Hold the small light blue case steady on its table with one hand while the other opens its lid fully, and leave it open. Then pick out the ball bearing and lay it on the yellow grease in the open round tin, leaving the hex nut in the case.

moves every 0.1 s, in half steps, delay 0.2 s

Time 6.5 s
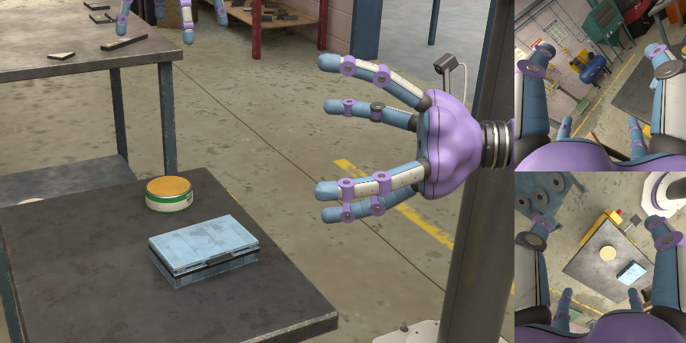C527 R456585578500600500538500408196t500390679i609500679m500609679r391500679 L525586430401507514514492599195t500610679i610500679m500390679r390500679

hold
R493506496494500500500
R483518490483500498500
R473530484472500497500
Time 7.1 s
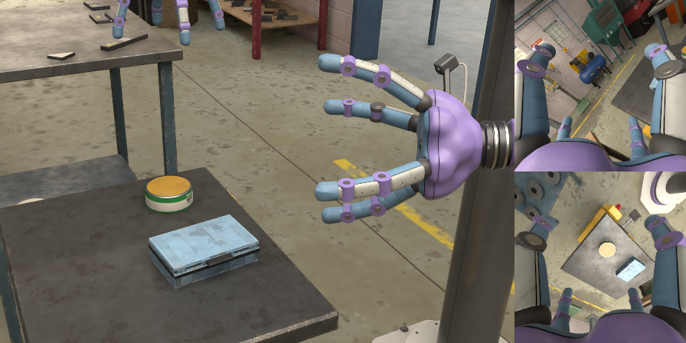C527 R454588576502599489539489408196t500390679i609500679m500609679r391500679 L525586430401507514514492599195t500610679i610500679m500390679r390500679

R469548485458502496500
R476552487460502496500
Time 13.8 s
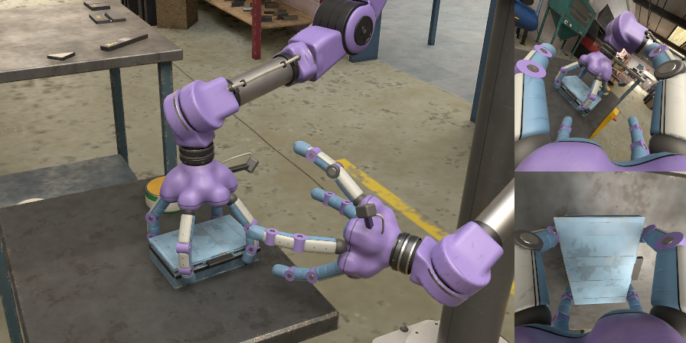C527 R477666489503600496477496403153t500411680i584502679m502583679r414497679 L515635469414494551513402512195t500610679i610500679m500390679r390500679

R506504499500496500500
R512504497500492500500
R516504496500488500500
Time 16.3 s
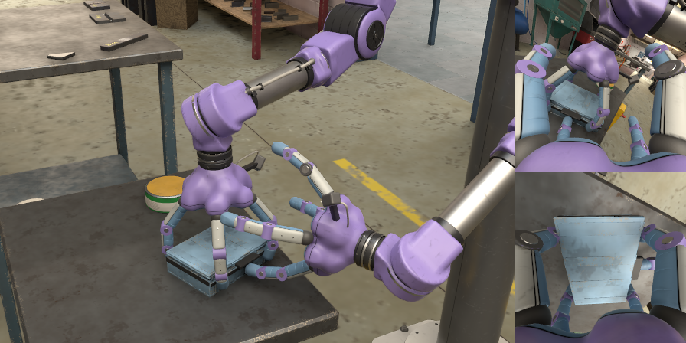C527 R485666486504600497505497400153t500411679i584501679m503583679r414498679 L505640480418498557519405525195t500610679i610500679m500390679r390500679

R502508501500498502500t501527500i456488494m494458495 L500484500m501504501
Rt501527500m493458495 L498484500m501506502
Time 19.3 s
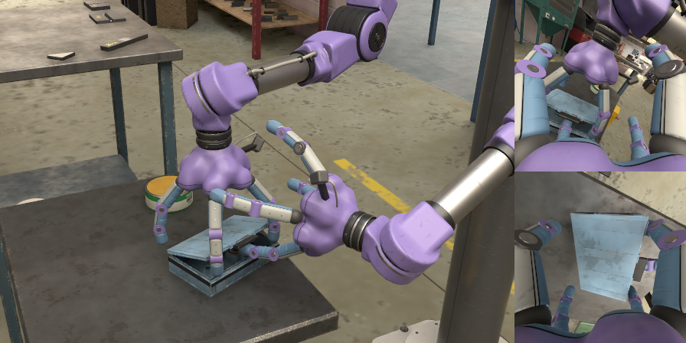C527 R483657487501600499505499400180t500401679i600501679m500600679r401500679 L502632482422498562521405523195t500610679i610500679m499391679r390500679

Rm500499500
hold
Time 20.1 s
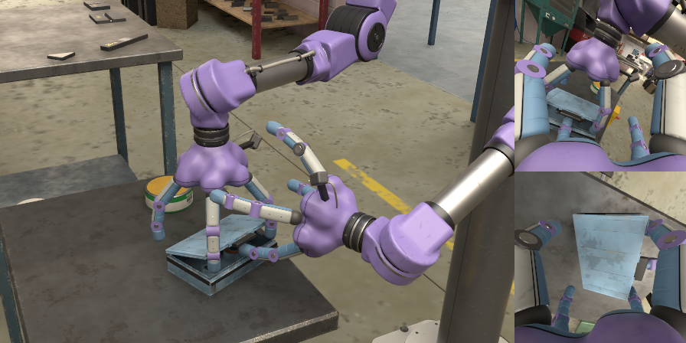C527 R482657489500600499505499400179t500401679i599500679m500599679r401500679 L502632482422498562521405523195t500610679i610500679m500391679r390500679

Ri500500499 L499520502500494500500
R498498500 L498512500
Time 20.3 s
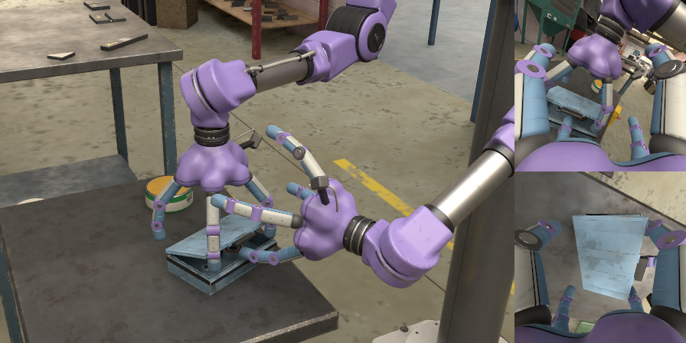C527 R482657489500600499505499400180t500401679i598500679m500599679r401500679 L502636483420498560520405523195t500610679i610500679m500391679r390500679

R497492503 Lm500497499
R493484506502500501500i501500500 Lm500495499
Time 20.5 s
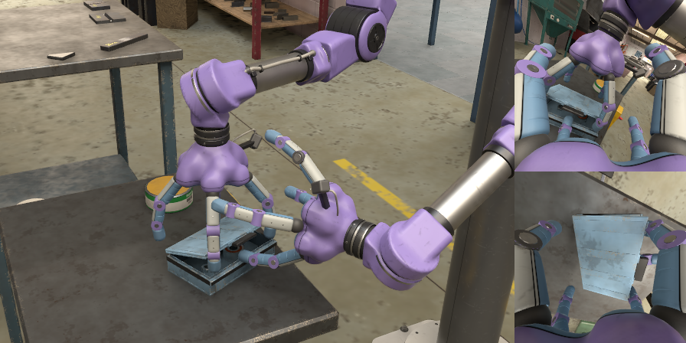C527 R482656489500600499505499400179t500401679i598500679m500599679r401500679 L502637483419498559520405524195t500610679i610500679m500394680r390500679

R492476508 L500502502m500493498
R488470509503500503500 Lm500492498
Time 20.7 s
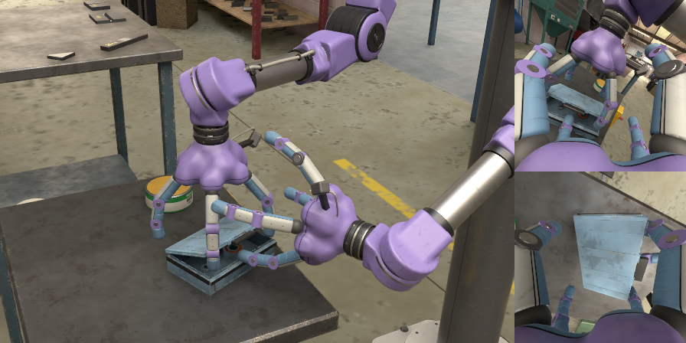C527 R482655489500600499505499400179t500401679i598500678m500599679r401500679 L502637483419498559520405524195t500610679i610500679m500395680r390500679

R484464517 Lm499491497
R478460520502500501500 L500502502500500500500
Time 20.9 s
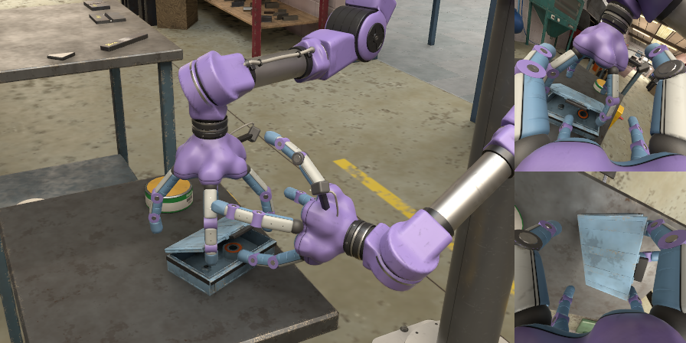C527 R481653490499600500505500400179t500401679i599500679m500599679r401500679 L502637483419498559520405524195t500610679i610500679m501395681r390500679

R470460526502500501500 Lm499490496
R463462532 Lm499489495
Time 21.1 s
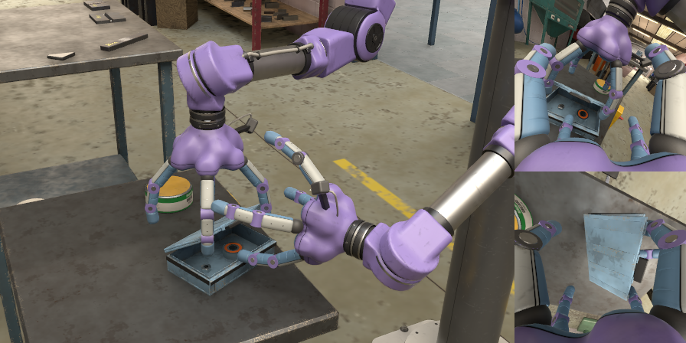C527 R479649492498600501505501400179t500401679i599500679m500599679r401500679 L502637483419498559520405524195t500610679i610500679m500395681r390500679

R458470538500502498500 Lm499488495
R457478540497500497500 Lm499488495
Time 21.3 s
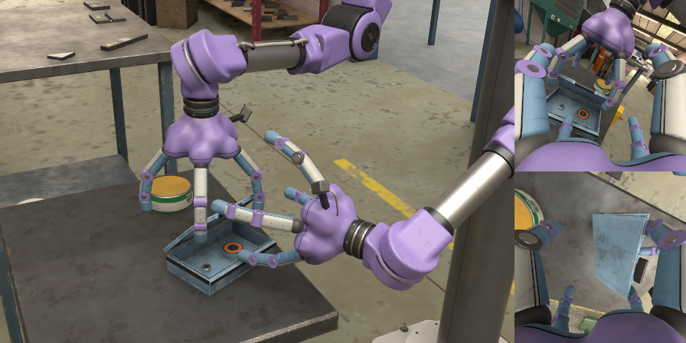C527 R474643496497600502505502400179t500401679i599500679m500599679r401500679 L502637483419498559520405524195t500610679i610500679m500394681r390500679

R455486542497500495500 Lm499487495
R455494540497500495500 Lm499486494
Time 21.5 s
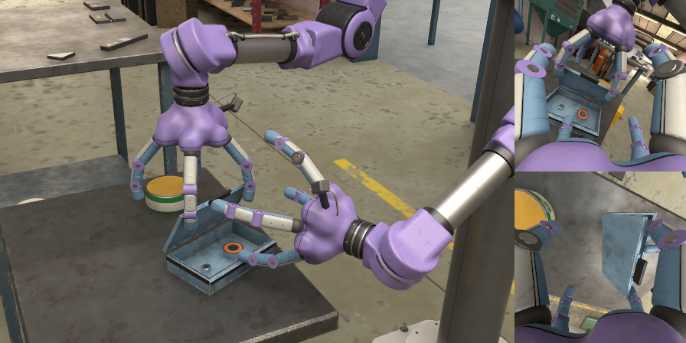C527 R470641500499600501505501400179t500401679i599500679m500599679r401500679 L502637483419498559520405524195t500610679i610500679m500394680r390500679

R458502538494500493500
R465506532494500493500 Lm499485494
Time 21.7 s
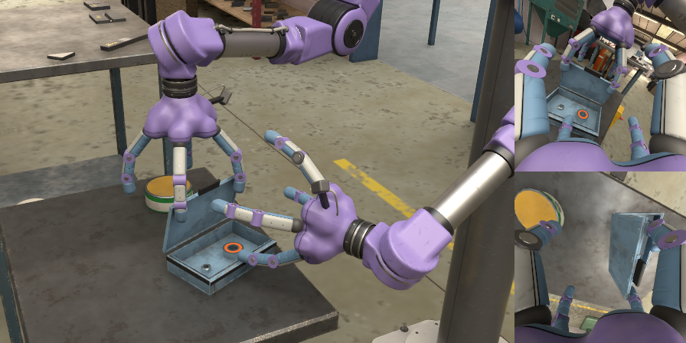C527 R465640505501600500505500400179t500401679i599500679m500599679r401500679 L502637483419498559520405524195t500610679i610500679m500394680r390500679

R470508528495500495500 Lm499485493
R476508520497500497500 Lm499484493
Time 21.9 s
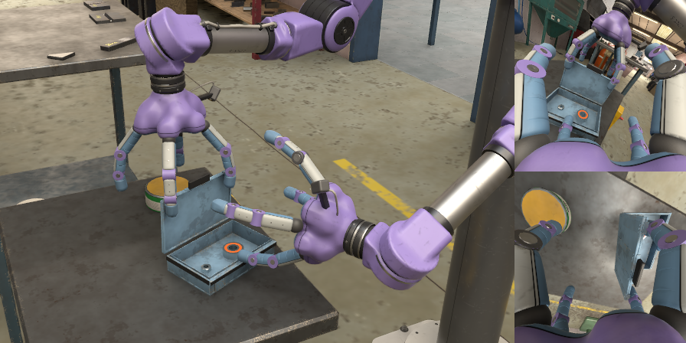C527 R462641507503600498505498400179t500401679i599500679m500599679r401500679 L502637483419498559520405524195t500610679i610500679m500394680r390500679

R483506515498500499500
R488504509 L502506500m500483493
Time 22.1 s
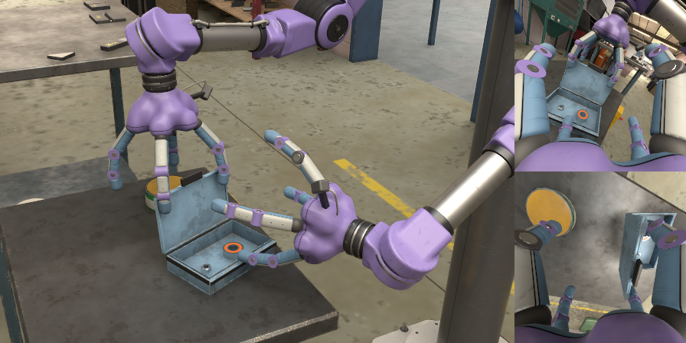C527 R459641510504600496505496400179t500401679i599500679m500599679r401500679 L502636483419498559520405524195t500610679i610500679m500393680r390500679

Lm500483492
Lm500482492
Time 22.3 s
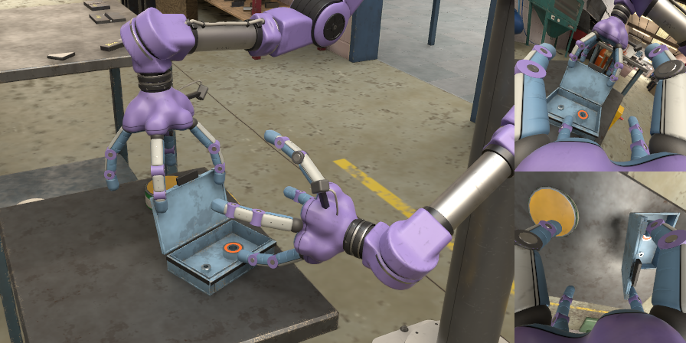C527 R458642511505600495505495400179t500401679i599500679m500599679r401500679 L502636483419498559520405524195t500610679i610500679m500393680r390500679

R500500500
Lm499481492
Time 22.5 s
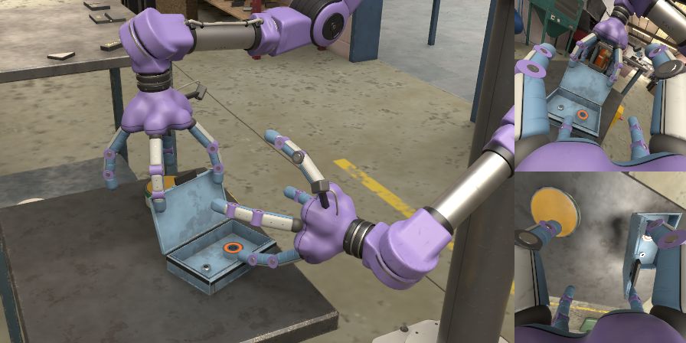C527 R457642512505600495505495400179t500401679i599500679m500599679r401500679 L502636483419498559520405524195t500610679i610500679m500393680r390500679

Lm499481491
R501494498t500512500i487500500m500487500r512500500
R501482498 Lm500480491
R503474495t500510500i487500500m499500500r512500500 L503502497m500480491
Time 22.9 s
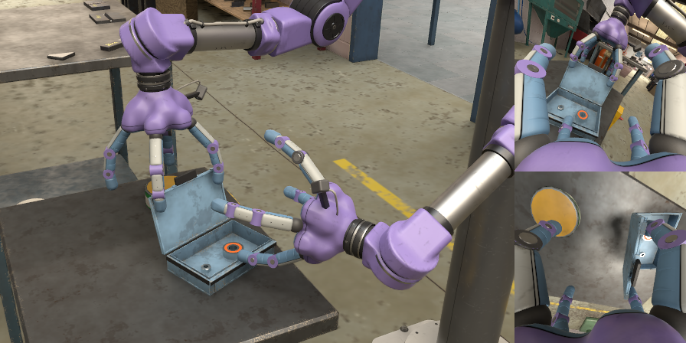C527 R457642512505600496505495400179t500401679i599500679m500599679r401500679 L502636483419497559520405524195t500610679i610500679m500393680r390500679

R501468498t500505500i504499501r512500500 L507494494500502498500m500479491
R501464498t500504500i506499500r512500500 L513482486500506498500m499481491
